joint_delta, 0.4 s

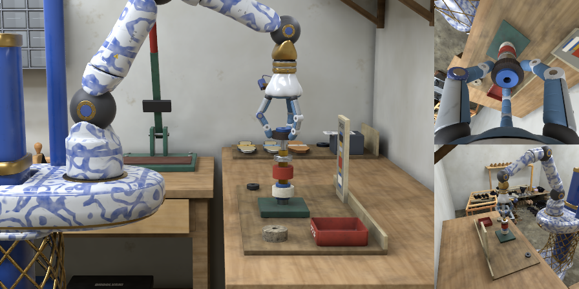R joints 9 23 14 94 -5 64 4, 528 18 215, -1 1 -100, 100 4 -1, 52, tips 0 -32 146, 30 17 146, -30 17 146. Torso joints 540. Base. Camera 338 -1628 457, 2 99 -16, 100 -2 0

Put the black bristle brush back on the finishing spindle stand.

R499507499506498487501485t500516495i479488491m521490493 B500500500
